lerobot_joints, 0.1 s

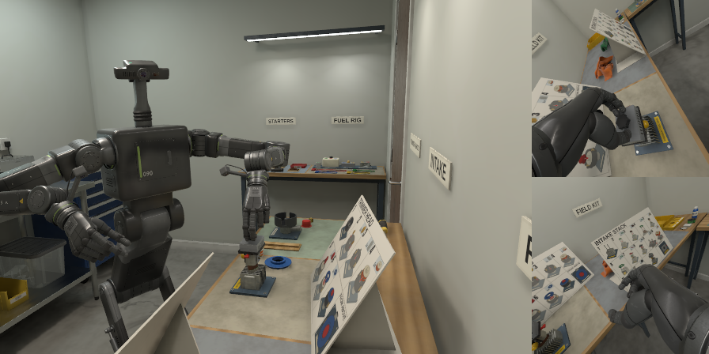R joints -8 74 5 123 56 -36 90, 464 -313 1101, 41 71 -57, 86 -50 -1, 28, tips 15 17 124, 15 77 125, 6 44 74, -10 40 66, -21 39 59. L joints 81 33 -82 95 74 -57 16, 515 38 1047, 0 -3 -100, -67 74 -2, 35, tips 15 -22 124, 24 -71 126, 6 -71 125, -10 -40 65, -21 -39 59. Torso joints 383. Base. Camera 1265 -632 1420, -70 69 -20, 70 71 -3
{"right_j1.pos": -7.9, "right_j2.pos": 74.4, "right_j3.pos": 5.4, "right_j4.pos": 122.7, "right_j5.pos": 55.7, "right_j6.pos": -35.7, "right_j7.pos": 89.6, "right_grip.pos": 29, "right_thumb_x.pos": 15.0, "right_thumb_y.pos": 16.9, "right_thumb_z.pos": 124.2, "right_index_x.pos": 15.1, "right_index_y.pos": 76.6, "right_index_z.pos": 125.3, "right_middle_x.pos": 6.3, "right_middle_y.pos": 43.7, "right_middle_z.pos": 74.0, "right_ring_x.pos": -9.9, "right_ring_y.pos": 40.2, "right_ring_z.pos": 65.7, "right_little_x.pos": -21.3, "right_little_y.pos": 39.0, "right_little_z.pos": 59.4, "left_j1.pos": 81.1, "left_j2.pos": 33.3, "left_j3.pos": -81.8, "left_j4.pos": 95.3, "left_j5.pos": 74.0, "left_j6.pos": -56.8, "left_j7.pos": 16.3, "left_grip.pos": 36, "left_thumb_x.pos": 15.1, "left_thumb_y.pos": -21.8, "left_thumb_z.pos": 124.3, "left_index_x.pos": 23.9, "left_index_y.pos": -71.4, "left_index_z.pos": 125.6, "left_middle_x.pos": 6.3, "left_middle_y.pos": -71.4, "left_middle_z.pos": 125.3, "left_ring_x.pos": -9.7, "left_ring_y.pos": -40.2, "left_ring_z.pos": 64.6, "left_little_x.pos": -21.4, "left_little_y.pos": -38.6, "left_little_z.pos": 58.7, "t1.pos": 382.9, "forward.pos": 0.0, "left.pos": 0.0, "turn_left.pos": 0.0}

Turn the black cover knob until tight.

{"right_j1.pos": -7.9, "right_j2.pos": 74.4, "right_j3.pos": 5.4, "right_j4.pos": 122.7, "right_j5.pos": 55.7, "right_j6.pos": -35.7, "right_j7.pos": 89.6, "right_grip.pos": 29, "right_thumb_x.pos": 15.1, "right_thumb_y.pos": 16.9, "right_thumb_z.pos": 124.3, "right_index_x.pos": 14.6, "right_index_y.pos": 76.7, "right_index_z.pos": 125.2, "right_middle_x.pos": 6.3, "right_middle_y.pos": 43.6, "right_middle_z.pos": 73.6, "right_ring_x.pos": -10.0, "right_ring_y.pos": 40.2, "right_ring_z.pos": 65.5, "right_little_x.pos": -20.6, "right_little_y.pos": 38.9, "right_little_z.pos": 59.2, "left_j1.pos": 80.8, "left_j2.pos": 30.4, "left_j3.pos": -82.0, "left_j4.pos": 100.8, "left_j5.pos": 54.9, "left_j6.pos": -69.2, "left_j7.pos": 53.1, "left_grip.pos": 37, "left_thumb_x.pos": 15.1, "left_thumb_y.pos": -21.3, "left_thumb_z.pos": 124.3, "left_index_x.pos": 23.9, "left_index_y.pos": -72.1, "left_index_z.pos": 125.6, "left_middle_x.pos": 6.3, "left_middle_y.pos": -71.5, "left_middle_z.pos": 125.3, "left_ring_x.pos": -9.7, "left_ring_y.pos": -40.2, "left_ring_z.pos": 66.0, "left_little_x.pos": -21.1, "left_little_y.pos": -38.6, "left_little_z.pos": 58.8, "t1.pos": 382.7, "forward.pos": 0.0, "left.pos": 0.0, "turn_left.pos": 0.0}
